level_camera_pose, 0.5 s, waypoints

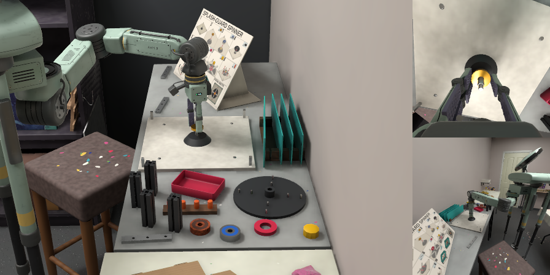R -44 847 1680, 1 100 0, 26 0 -97, 37. Base. Camera 908, -1 47 88, 100 2 0
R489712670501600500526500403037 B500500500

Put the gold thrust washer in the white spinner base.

R489718670501600500526500403001
